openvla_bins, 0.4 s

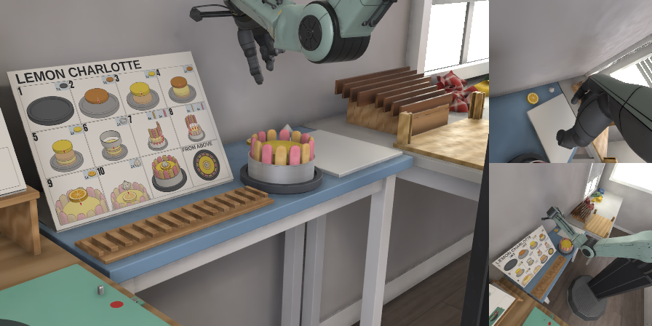R 47 -214 1493, 26 91 33, 33 -40 85, 44, tips 20 11 147, 20 96 142, 8 53 90, -13 48 80. Base. Camera 486, 2 -95 -32

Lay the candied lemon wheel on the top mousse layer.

120 78 189 135 104 199 89 129 130 125 128 129 129 128 128 128 128 128 128 128 128 128
